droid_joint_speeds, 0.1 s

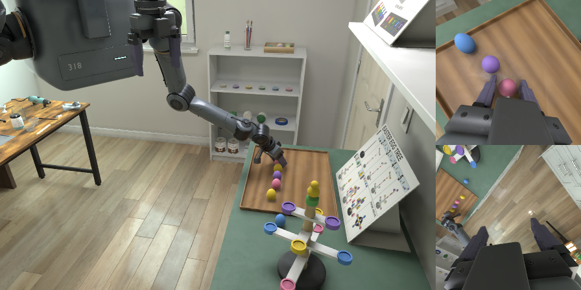R joints 149 3 -108 112 -50 49 -153, 316 55 601, 0 0 -100, 0 -100 0, 94. L joints -18 15 32 75 11 -47 48, 226 685 30, 8 57 -82, 99 -14 0, 50. Torso joints 766. Base. Camera 1025 -349 816, -67 56 -48, 65 76 -1

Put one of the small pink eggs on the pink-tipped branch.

[0.00, 0.00, 0.00, 0.00, 0.00, 0.00, 0.00, 0.00, 0.00, 0.00, 0.00, 0.00, 0.00, 0.00, 0.00, 0.75, 0.000, 0.000, 0.000, 0.00]
